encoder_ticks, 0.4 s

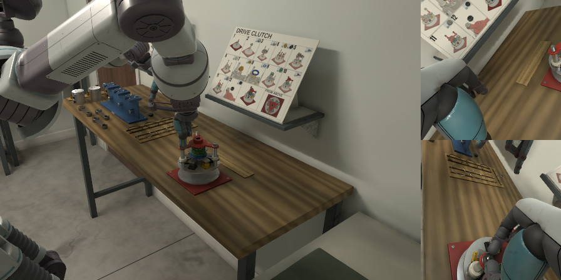R joints -13 129 12 131 94 -12 7, 540 -221 150, 0 0 -100, 62 79 0, 4, tips 23 37 134, 27 68 137, 9 55 79. L joints 101 47 -77 123 61 -72 45, 641 50 206, 0 1 -100, -85 52 0, 83, tips 21 14 152, 22 -126 154, 8 -54 93. Torso joints 493. Base. Camera -63 -1185 702, 54 73 -42, 80 -60 0
1905,3520,2187,3540,3119,1909,2126,4,23,37,134,27,68,137,9,55,79,3195,2583,1177,3443,2747,1228,2559,83,21,14,152,22,-126,154,8,-54,93,493,0,0,2048

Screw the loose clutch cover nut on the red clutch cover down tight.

1938,3485,2204,3542,3185,1855,2066,5,22,36,134,27,69,137,9,55,79,3178,2589,1174,3418,2681,1189,2661,60,21,-6,153,21,-113,154,8,-54,93,493,0,0,2048
